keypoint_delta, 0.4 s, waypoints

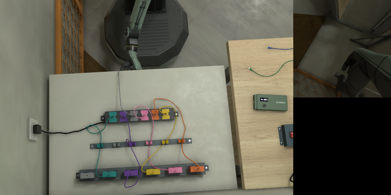R -116 1724 446, -62 29 -73, 76 -1 -65, 6, tips 22 38 128, 24 75 130, 8 52 89, -14 48 79. Base. Camera 2269, 0 98 20, 100 0 0

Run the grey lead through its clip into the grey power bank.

R486506484502499497495499503t500501500i500498500m500500500r500500501 B500500500
